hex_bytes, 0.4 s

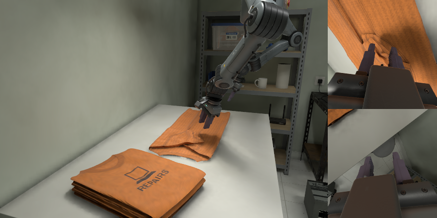R 407 370 1660, -36 91 20, -71 -40 57, 43. L 191 382 1156, -18 91 37, 41 41 -81, 32. Base. Camera 459, 0 26 97, 100 -1 0

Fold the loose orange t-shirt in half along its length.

8008008008008008008C08047FA7FF800800800A9C800818806
